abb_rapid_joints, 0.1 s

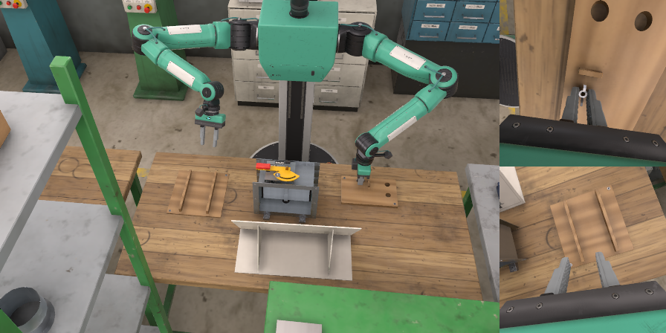R joints 116 66 -122 129 -116 68 77, 535 -321 195, 47 -7 -88, -15 -99 0, 40. L joints 90 54 -114 108 -98 68 146, 535 292 29, 0 0 -100, 100 1 0, 13. Torso joints 681. Base. Camera 1870 55 1579, -66 -11 -75, -12 99 -4
T_ROB_R: MoveAbsJ [116.4,65.9,-122.4,129.2,-115.5,68.5,76.9], vmax, fine, tool0;
T_ROB_R: g_MoveTo 40.4;
T_ROB_L: MoveAbsJ [90.0,53.6,-113.7,107.5,-97.6,67.6,145.9], vmax, fine, tool0;
T_ROB_L: g_MoveTo 12.8;
Set_torso [681.1];
Set_base [0.0,0.0,0.0];

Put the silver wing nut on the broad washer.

T_ROB_L: MoveAbsJ [90.4,53.7,-113.5,107.7,-97.3,68.0,145.9], vmax, fine, tool0;
T_ROB_L: g_MoveTo 0.3;
Set_base [0.0,-0.1,0.0];
